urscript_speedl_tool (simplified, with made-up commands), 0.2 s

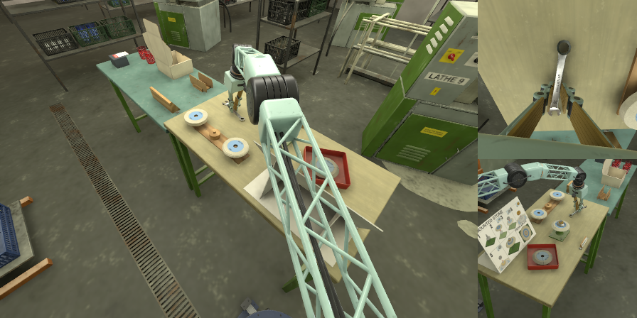R -31 694 973, -13 97 20, -86 0 -52, 19. Camera 725, 0 77 64, 100 0 0

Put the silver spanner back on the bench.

speedl(in_tool([0.008, 0.000, 0.012, 0.01, -0.01, 0.00]), a=5)
rq_move(190)
